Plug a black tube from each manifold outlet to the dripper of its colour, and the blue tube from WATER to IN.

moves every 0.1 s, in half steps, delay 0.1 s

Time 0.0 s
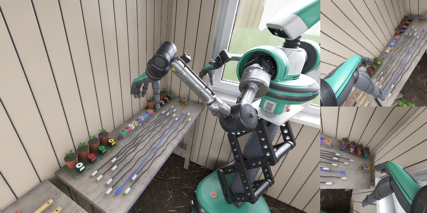C530 R588607543500600500443500582096t515488623i521606624m504606625r487607622l472604602e677568563 L495573398500600500558500418096t515512623i521394624m504394625r487393622l472396602e571575375

hold
Lm500502500
Li498500500m500519499r500511501l500502501
Li496500500m500544485r500542494l502524507
Li495500500m502554462r502563467l506554496
Lm502539457r503549448l507560467
Li498500500m502516471l504536455
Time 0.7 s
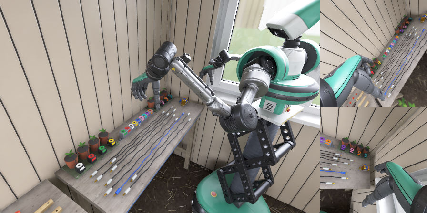C530 R588607543500600500443500582096t515488623i521606624m504606625r487607622l472604602e677568563 L495573398500600500558500418073t515512623i516396624m506453590r489458589l477453596e571575375

Ll501509467
Lm500501494l500499486
Lm500500495r500499495l501499494
Rm500498500
Ri498500500m500481499r500489501l500498501 Lr500500498
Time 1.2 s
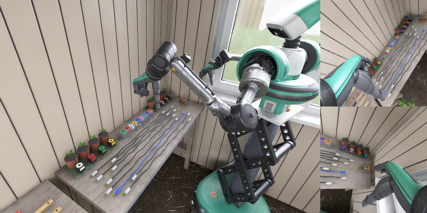C530 R588607543500600500443500582096t515488623i521606624m504606625r487607622l472604602e677568563 L495573398500600500558500418071t515512623i515394624m506457575r490460568l479461560e571575375

Ri496500500m500456485r500458494l502476507 Lr500500499
Ri495500500m502446462r502437467l506446496
Rm502461457r503452448l507440467
Ri498500500m502484471l505464455
Rl501491466
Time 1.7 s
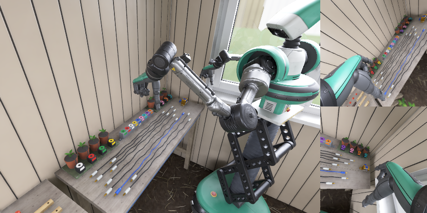C530 R588607543500600500443500582071t515488623i516604624m506544581r490540574l479537575e677568563 L495573398500600500558500418071t515512623i515394624m506457574r490460566l479461560e571575375

Rm500499494l500501485
Rm500500495r500500498l500501496
Rr500500496l500501498
Rr500501497 L499502504
Rr500500498 L497508511501500499500
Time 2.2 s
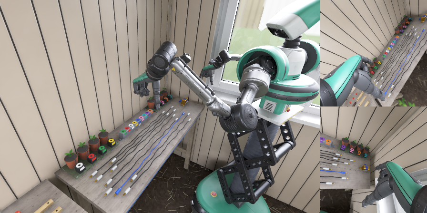C530 R588607543500600500443500582072t515488623i515606624m506543574r490540568l478539560e677568563 L495573398500600500558500418071t515512623i515394624m506457574r490460566l479461560e571575375

Rr500500499 L495512521501498496500e493510510
L494518528503498494500e488514514
L489520538503498494500e487518518
L489526546503498494500e486518520
L488526556503498494500e483520525
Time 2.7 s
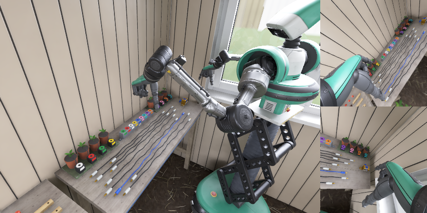C530 R588607543500600500443500582072t515488623i515606624m506543574r490540566l478539560e677568563 L493578406505600502559499419071t515512623i515394624m506457574r490460566l479461560e569578379

L488526565503498492500e478520529
L487524576503500492500e474520533
L489524586504500493500e474522536
L488520597503500494500e472520541
L490514604503500494500e469516546
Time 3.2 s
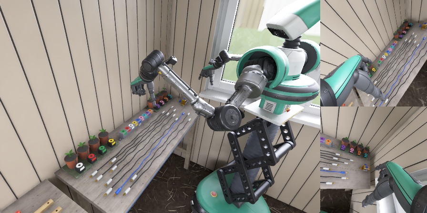C530 R588607543500600500443500582072t515488623i515606624m506543574r490540566l478539560e677568563 L490585426512599504559497419071t515512623i515394624m506457574r490460566l479461560e562583387

L492506610e468514550
L497502615500500500500e468512553
L501500619499500501500e466508555
L505496620497502503500e466502555
L508492620494502506500e468498556
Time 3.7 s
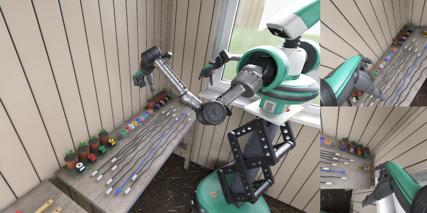C530 R588607543500600500443500582072t515488623i515606624m506543574r490540566l478539560e677568563 L489585456513599503558495419071t515512623i515394624m506457574r490460566l479461560e554585400

L511486618493502510500e468494556
L515484613491502511500e471490556
L518484608490502513500e472486555
L519488601488502517500e475482552
L520494592486502520500e478484546
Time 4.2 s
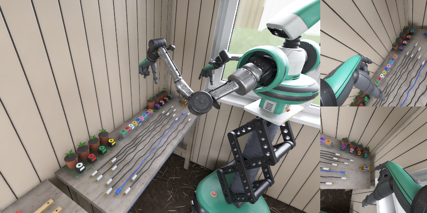C530 R588607543500600500443500582072t515488623i515606624m506543574r490540566l478539560e677568563 L492582481504600494557493418071t515512623i515394624m506457574r490460566l479461560e547582412

L521496585484504521500e481482544
L520494578484504524500e482478539
L519490571485502525500e484474538
L519490563487502527500e485474534
L517488555488502525500e487474529
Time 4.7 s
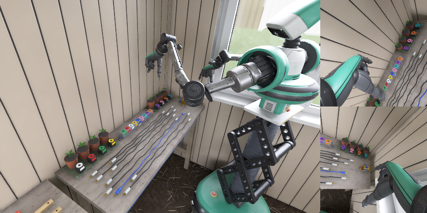C530 R588607543500600500443500582072t515488623i515606624m506543574r490540566l478539560e677568563 L496580501484597480557492418071t515512623i515394624m506457574r490460566l479461560e542576423

L515488550490502527500e488472525
L513486545490500527500e490472524
L512486538491500525500e491472522
L511484534493502524500e493474518
L508486528494502523500e494476514
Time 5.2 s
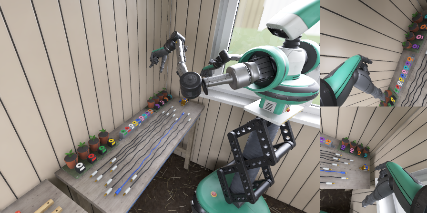C530 R588607543500600500443500582072t515488623i515606624m506543574r490540566l478539560e677568563 L499576513463588471557498418071t515512623i515394624m506457574r490460566l479461560e539569430

L508486523495500521500e494478511
L505488517495500518500e496480510
L504490516495500515500e496480507
L504490513498500513500e497484506
L503494509498500510500e499490504
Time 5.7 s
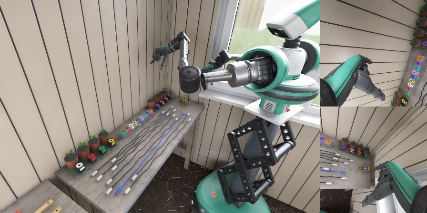C530 R588607543500600500443500582072t515488623i515606624m506543574r490540566l478539560e677568563 L500573518448579468557504418071t515512623i515394624m506457574r490460566l479461560e538563434

L501494504498502507500e499492501
L500496503499500504500
hold
L501498501500500500500
hold
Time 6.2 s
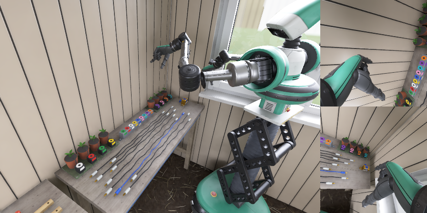C530 R588607543500600500443501582072t515488623i515606624m506543574r490540566l478539560e677568563 L500572519445577467557505418071t515512623i515394624m506457574r490460566l479461560e537562434

L500500500
hold
B499502502
B497507505
B495514509
B493520513
B491525518
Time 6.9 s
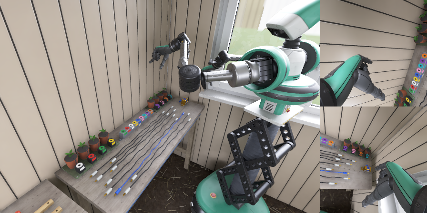C530 R585607540500600499442501581072t515488623i515606624m506543574r490540566l478539560e674568561 L497572514445576466558505419071t515512623i515394624m506457574r490460566l479461560e536562431

B489530522
B487535525
B486539527
B484542530
B483545532
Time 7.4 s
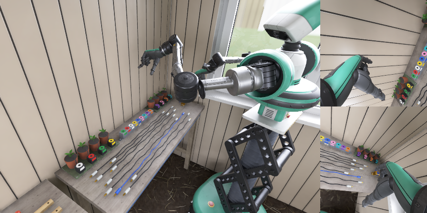C530 R566607515500600499434501576072t515488623i515606624m506543574r490540566l478539560e652568544 L481572481449576461565505424071t515512623i515394624m506457574r490460566l479461560e528562401

B482547534
B481549535
B481549536
B481550535
B481549535
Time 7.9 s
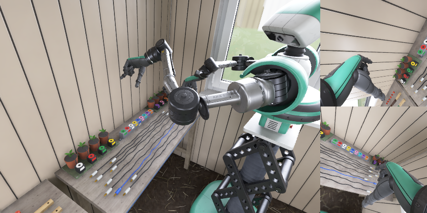C530 R546607480500600500426501567072t515488623i515606624m506543574r490540566l478539560e628568521 L465572436454577455574505433071t515512623i515394624m506457574r490460566l479461560e522562363

B481548534
B483545533
B484542530
L503498503 B485539528
B487535525
